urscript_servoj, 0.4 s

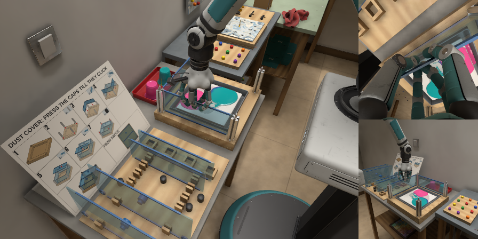R joints 2 32 118 11 33 77, 513 10 135, -3 10 -99, 2 -99 -10, 1, tips 0 -9 147, 25 -9 147, 5 6 145, -6 6 146, -25 -9 147. Torso joints 781. Base. Camera 239 626 777, 33 -59 -73, -87 -49 0
servoj([0.0371, 0.5585, 2.0526, 0.1929, 0.5683, 1.3500])
rq_move(253)
set_thumb([0.000, -0.009, 0.147])
set_index([0.025, -0.009, 0.147])
set_middle([0.005, 0.006, 0.145])
set_ring([-0.006, 0.006, 0.146])
set_little([-0.025, -0.009, 0.147])
set_torso([0.781])
set_base([0.000, 0.000, 0.0000])

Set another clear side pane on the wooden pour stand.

servoj([0.0364, 0.5712, 2.0521, 0.1972, 0.5548, 1.3456])
rq_move(255)
set_thumb([0.000, -0.002, 0.142])
set_index([0.024, -0.001, 0.145])
set_middle([-0.005, -0.006, 0.134])
set_ring([0.003, -0.003, 0.138])
set_little([-0.024, -0.001, 0.146])
set_base([0.000, 0.000, 0.0001])
